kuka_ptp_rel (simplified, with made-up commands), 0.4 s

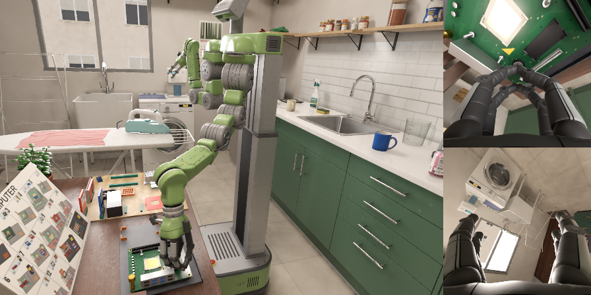R joints 72 -2 80 92 108 162 -12, 220 -633 1254, 24 -75 -62, 74 56 -39, 126, tips 18 -74 147, 18 74 147, -18 74 147, -18 -74 147. L joints 51 18 46 26 18 -96 23, 399 663 799, -4 25 -97, -72 -68 -14, 0, tips 18 4 145, 18 -6 146, -18 -5 146, -18 5 145. Torso joints 699. Base. Camera 475 1273 1381, -28 -90 -34, -96 28 4

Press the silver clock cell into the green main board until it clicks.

R: PTP_REL {A1 -0.24, A2 -0.23, A3 0.40, A4 -0.12, A5 -0.30, A6 0.06, A7 -0.06}
L: PTP_REL {A1 0.04, A2 0.97, A3 -1.63, A4 -0.55, A5 -0.66, A6 1.50, A7 -0.43}
